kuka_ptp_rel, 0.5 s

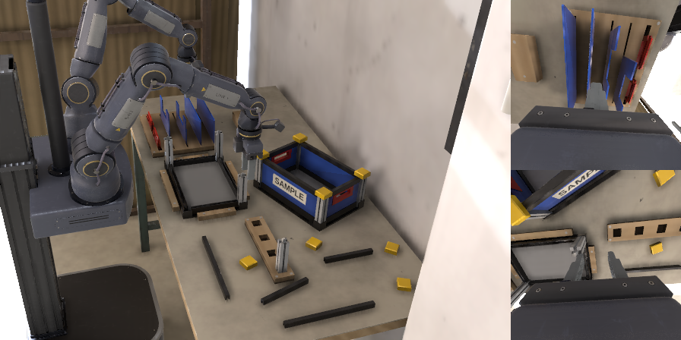R joints 1 27 -3 91 -21 62 7, 492 -273 146, 0 0 -100, -1 -100 0, 45. L joints -10 20 -17 102 -17 57 -87, 440 278 147, 0 0 -100, -100 0 0, 0. Torso joints 503. Base. Camera 6 -1636 1086, 29 79 -54, 95 -32 4

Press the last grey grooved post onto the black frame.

R: PTP_REL {A1 12.29, A2 0.56, A3 -1.90, A4 -9.60, A5 2.72, A6 3.70, A7 -16.99}
L: GRIP(0.3)
